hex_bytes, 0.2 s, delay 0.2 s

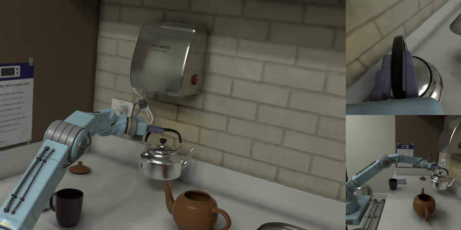R -2 411 1512, 97 12 22, 23 0 -97, 15. Base. Camera 1524, 2 23 97, 99 -10 0

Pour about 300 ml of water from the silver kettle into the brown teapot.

8D88AA7A57E87F6819FFF800800800
